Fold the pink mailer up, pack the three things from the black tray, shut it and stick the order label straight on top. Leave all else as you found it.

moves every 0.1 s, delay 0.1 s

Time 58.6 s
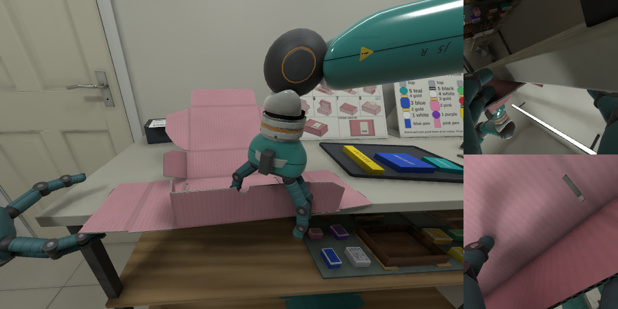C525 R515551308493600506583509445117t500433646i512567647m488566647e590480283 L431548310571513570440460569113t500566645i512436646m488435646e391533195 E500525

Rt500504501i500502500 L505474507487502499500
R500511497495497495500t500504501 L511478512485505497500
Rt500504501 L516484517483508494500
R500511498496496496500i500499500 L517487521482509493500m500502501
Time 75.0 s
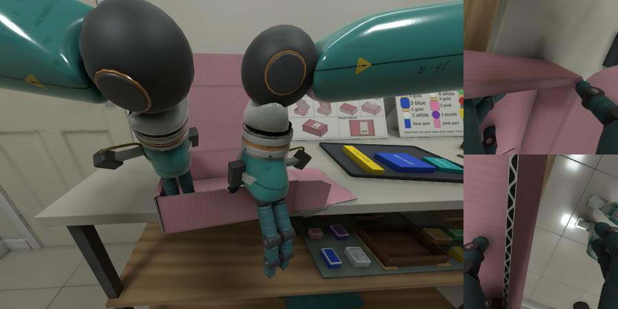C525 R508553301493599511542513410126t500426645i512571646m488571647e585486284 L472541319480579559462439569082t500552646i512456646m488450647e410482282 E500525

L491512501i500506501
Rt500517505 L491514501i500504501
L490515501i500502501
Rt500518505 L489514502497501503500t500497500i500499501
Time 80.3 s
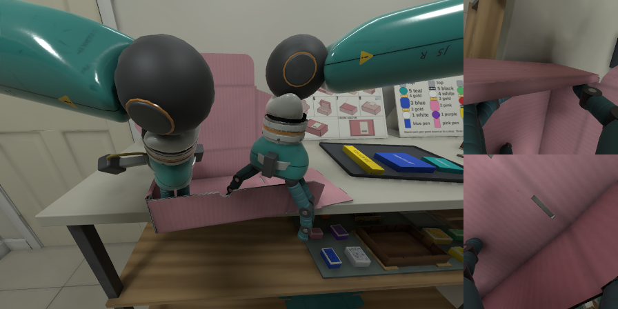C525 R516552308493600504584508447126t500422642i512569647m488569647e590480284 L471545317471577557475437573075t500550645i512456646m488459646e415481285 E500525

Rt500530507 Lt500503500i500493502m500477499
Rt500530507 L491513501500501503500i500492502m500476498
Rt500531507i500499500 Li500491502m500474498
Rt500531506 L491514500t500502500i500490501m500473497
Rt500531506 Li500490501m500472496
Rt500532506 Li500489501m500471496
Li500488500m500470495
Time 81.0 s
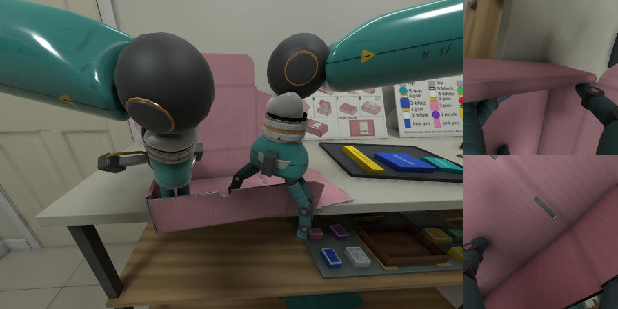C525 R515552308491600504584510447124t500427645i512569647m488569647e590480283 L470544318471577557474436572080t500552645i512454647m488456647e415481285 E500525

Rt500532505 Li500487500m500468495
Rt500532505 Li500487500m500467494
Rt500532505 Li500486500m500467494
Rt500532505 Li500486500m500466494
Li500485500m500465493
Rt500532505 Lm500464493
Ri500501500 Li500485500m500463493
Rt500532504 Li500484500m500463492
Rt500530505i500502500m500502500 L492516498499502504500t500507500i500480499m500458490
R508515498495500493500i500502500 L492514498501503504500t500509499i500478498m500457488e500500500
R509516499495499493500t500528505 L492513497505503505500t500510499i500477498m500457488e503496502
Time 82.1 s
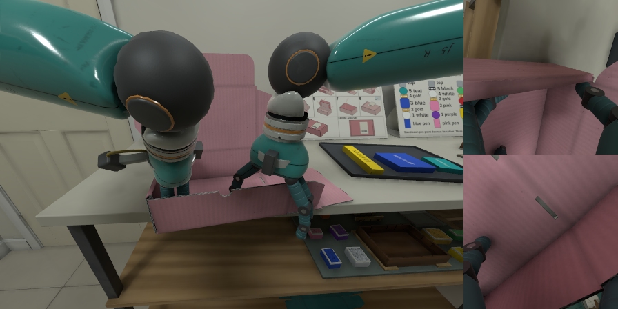C525 R515552309491599505584510447124t500430646i512571646m488570647e591481283 L470543319470575559475434571090t500556645i512448647m488450647e416480285 E500525

R509517499495498492500t500527505 L492512495509503505500t500503500i500478497m500458488e507496503
R509518499t500526505 L492513493511502505500t500498501m500461488e509497504
R509518499494498492500t500526506 L490514493509501502500i500482497e507497503
R508519500t500525506 L489516494506499499500e503498502
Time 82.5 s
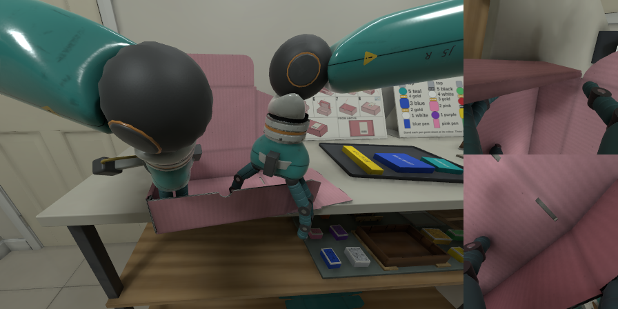C525 R516552309491599506585511449126t500428645i512572646m488571647e591481283 L470541318470565569476424561100t500559645i512442647m488442646e419475287 E500525

Ri500498501 L488517494502498498500t500499500m500468489e499500500
R507518500t500525506 L489518495501499498500i500487498m500471490e496502499
Lm500472490
Ri500498501 L492518495500503502500i500488498m500473491
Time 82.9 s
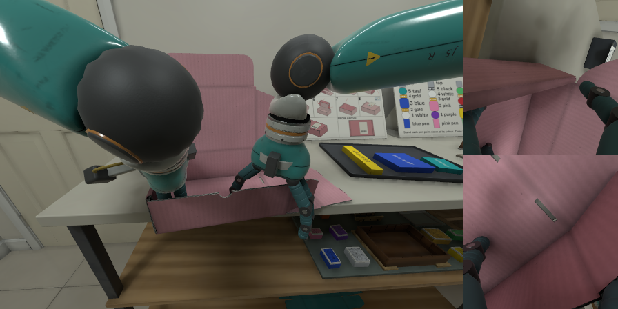C525 R516552309491599506586511449126t500428646i512572646m488571647e591481283 L468540318470565570467424557100t500557646i512441647m488438646e418472287 E500525

Rt500525506i500498501 Lm500475491
R507518500 Li500489498m500476492
Rt500524506i500497501 L493519495t500498500i500499500m500497500
L493520494499502504500i500503500m500505501
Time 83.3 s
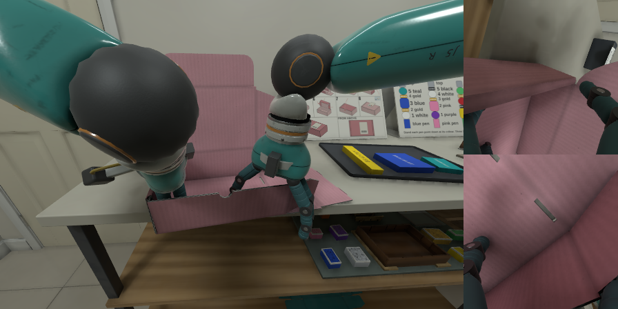C525 R516552309491599506586511450126t500427646i512571647m488571647e591481283 L469541318471566569467425558097t500556646i512443647m488441646e418472287 E500525

Rt500524505 L493522495496502504500t500498500i500504500m500507501
L492520498492502504500i500504500m500506501
L491518501490502504500t500499500i500502500m500504500
L490516502489502504500t500496500i500504500m500504500
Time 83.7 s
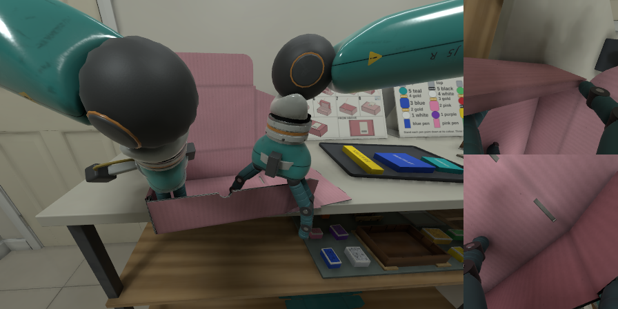C525 R516552309491599506586511450126t500427646i512570647m488571647e591480283 L469543317472574562467433566090t500558645i512451646m488451647e416471287 E500525

L490515503489502504500t500494501m500502500
L489515504490502503500
L489516503491502502500
L488515502492501502500t500488502i500505500m500503500
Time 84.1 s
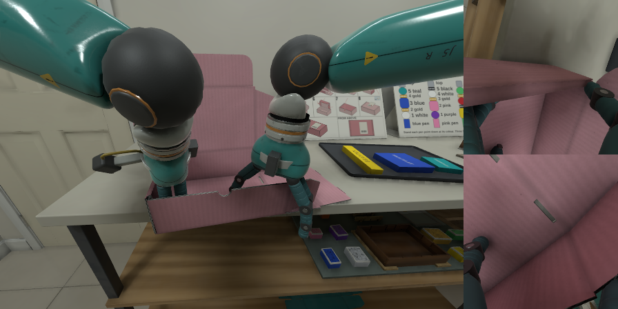C525 R516552309490599505586511451126t500427645i512570647m488571647e591481283 L469544318472578556470437572093t500562644i512451646m488453647e416470287 E500525

Ri500500499 Lt500485502i500507501m500505500
Li500505501m500503500
Rt500525505 Lt500484502
Ri500501500 L487514500495499500500t500486502i500504501m500499500
Ri500501500 Lt500487502i500503501m500498500
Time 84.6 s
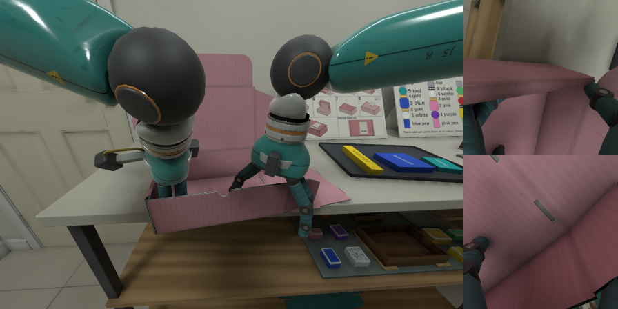C525 R516552309490599505586511451126t500427645i512570646m488571647e591481283 L469544318472579555471438573091t500561644i512451646m488456647e416470287 E500525

L487514500496499501500t500488502
L487512501499499502500t500490502i500500501m500495500
Ri500500501 L487510501502500503500t500493502i500497501m500492500
Rt500526506 L487509499506499503500t500495501i500495501m500491500
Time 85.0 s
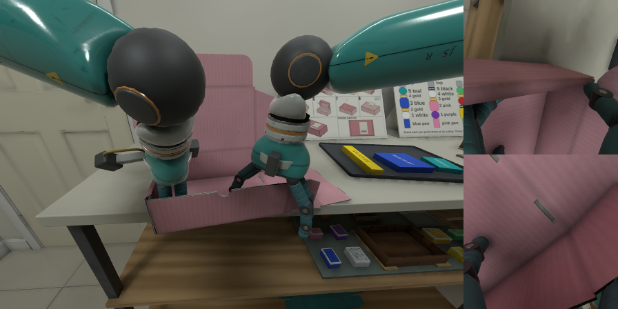C525 R516552309490599505586511451126t500427645i512571646m488571647e591481283 L469544318471576558472436571091t500559645i512449646m488452647e417470287 E500525

Ri500500501 L487508498507498502500t500496501e500505500
L487509499504497501500t500497501i500496502m500493500
L487510500501498501500t500497501m500493500
L488511500500499502500i500496501m500493499
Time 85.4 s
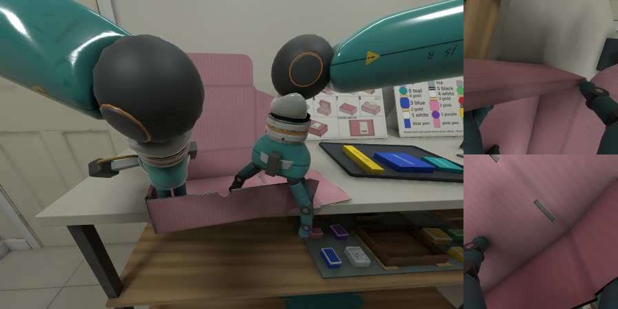C525 R516552309490599505586511451126t500427645i512572647m488571647e591480283 L468542318470572562467431565091t500556646i512448646m488449647e417471287 E500525

Ri500498500 L489511500i500495501m500493499
Lm500493499
Lt500499500i500495501m500492499
Ri500499500 Li500494501
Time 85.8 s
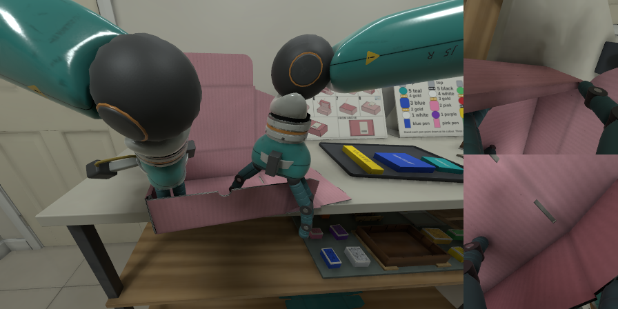C525 R516552309490599505586511451126t500427645i512571647m488571647e591481283 L468542318470572562466431564090t500555646i512447646m488448647e417471287 E500525

Rt500527506 L490512499500501504500i500504501m500502500
L491515496502500503500i500505501m500504500
L491516495
L490516499494501502500t500497500m500501500
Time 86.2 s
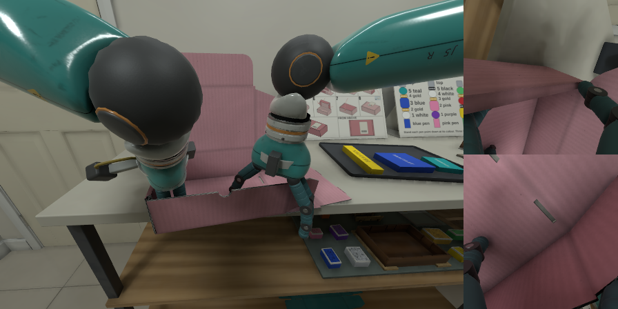C525 R516552309490599505586511451126t500427645i512571646m488571647e591481283 L468543317470571563465430562088t500555646i512450646m488451647e417472287 E500525

L490516501489502502500t500492500i500504501m500503500
L489514502490502503500
L489513502490503502500
Ri500499501 L489510503487503502500
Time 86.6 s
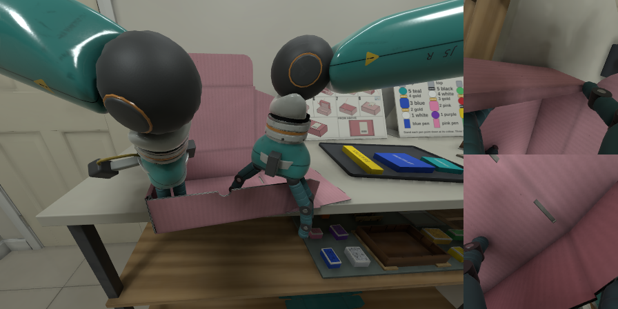C525 R516552309490599505586511451126t500427645i512571646m488571647e591481283 L468544318471577557464436568090t500559644i512451647m488453647e415471287 E500525

L489507503484502502500
L489506503483503502500
L490506501484503502500
L492507499
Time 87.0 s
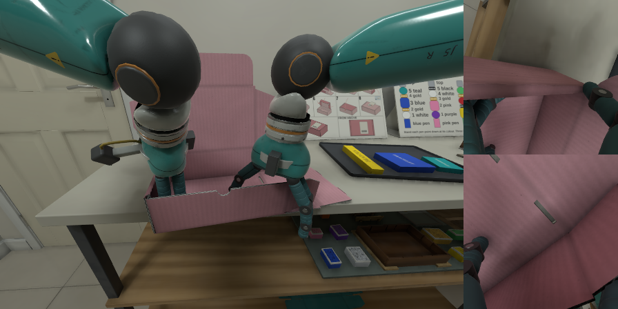C525 R516552309490599505586511451126t500426645i512570647m488571647e591480283 L467542319471582549463443574093t500560644i512446647m488453647e414468286 E500525

Rt500528506
L492509498491504502500
hold
Ri500500499
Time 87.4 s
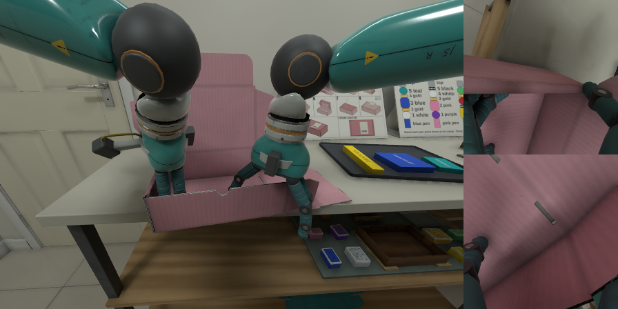C525 R516552309490599505587511451126t500426645i512570647m488571647e591481283 L467542319471584547463446575093t500559644i512445647m488453647e414468286 E500525

L492510498492504503500
L492512498494505504500
Ri500501500 L492515497497506504500i500510500
L492517497498506505500e500503500
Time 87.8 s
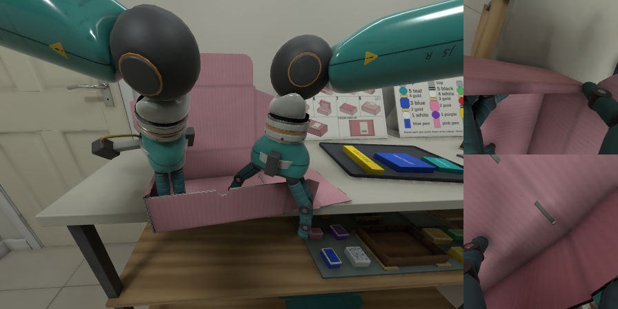C525 R515552309490599505587511451126t500426645i512571646m488571647e591481283 L467543319471582550465442574093t500560644i512446646m488453647e414468286 E500525

L492518497499506506500
L491519497500506506500
L491520497500506506500
L490520498500505506500
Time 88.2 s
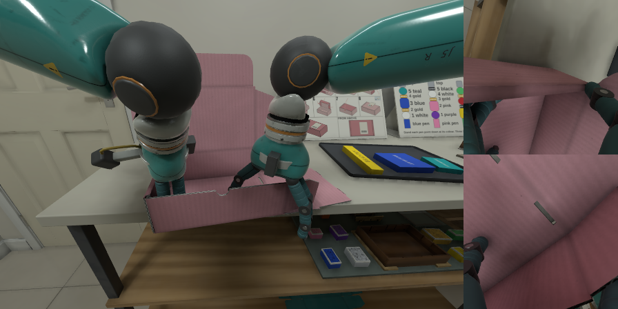C525 R515553309490599505587511451126t500426645i512571646m488571647e591481283 L468544319471578555467438571095t500563644i512449645m488453647e416470287 E500525

L490519498
L490519498
hold
hold
L490516498495504505500
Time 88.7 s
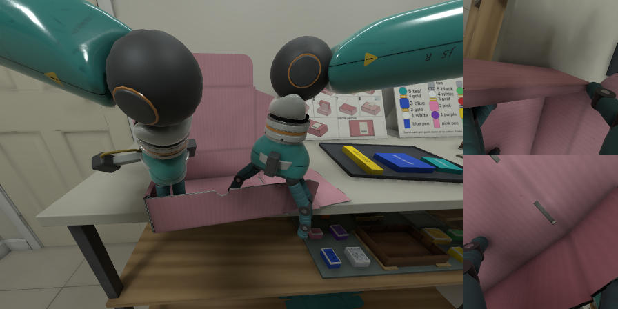C525 R515553309490599505586511451126t500426645i512571646m488571647e591481283 L468544318470578555468438571095t500564643i512450645m488454647e416470287 E500525

L491513497491504503500
L491510498487504502500
L491507498483505502500
L491506498482505501500
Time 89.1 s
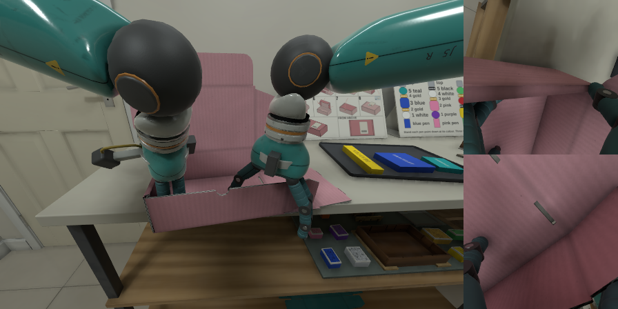C525 R515552309490599505586511451126t500426645i512571646m488571647e591481283 L468543318471582549466443575096t500565643i512450647m488454647e415468286 E500525

Rt500529506i500499501 L492507498483505501500
L492512497489506503500
L492516497496506505500
L491520497499505506500
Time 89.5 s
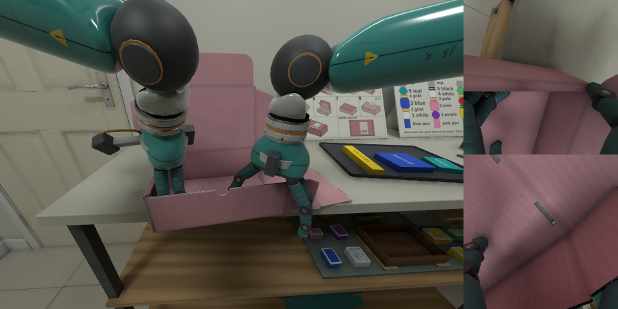C525 R516552309490599505587511451126t500426645i512571647m488571647e591481283 L468542318473585545466448579095t500563643i512447647m488454647e414467286 E500525

Ri500499500 L490522498500505506500
L490522498500505505500
L490522497500505505500e501507500
hold
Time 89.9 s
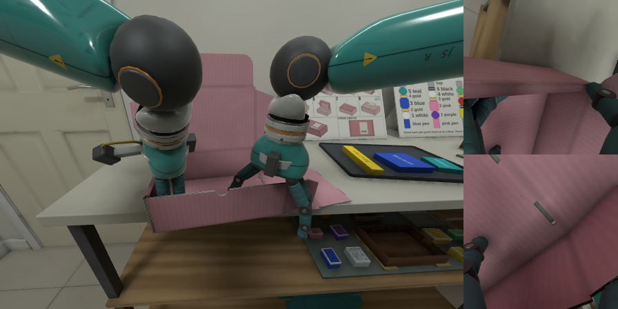C525 R515553309490599505586511451126t500426645i512570647m488571647e591481283 L468544319471581551467441574096t500564643i512448646m488454647e416469287 E500525

L490520498
L490520498
hold
hold
R506509499496503494500t500514503m500495500 L490516499503505502500t500483503i500506501
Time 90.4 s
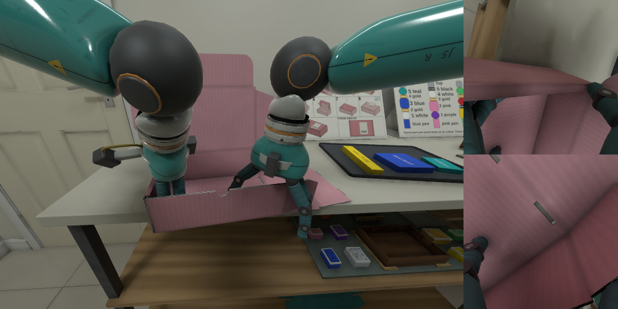C525 R515553309490599505586511451126t500426645i512570647m488571647e591481283 L468544318471581551468441574097t500565643i512449646m488454647e416469287 E500525

R503501498497507496500t500509501i500501500 L490512500509504499500t500484503i500504501m500498500
R501493496498515497500t500507501m500495500 L491507500513503498500t500486502i500501501m500496500
R497487493500523499500t500505500 L493503501513503497500t500488502i500500502m500496500
R496488491500528499500t500502501i500495501m500497501 L495504501509502498500t500490501i500499502
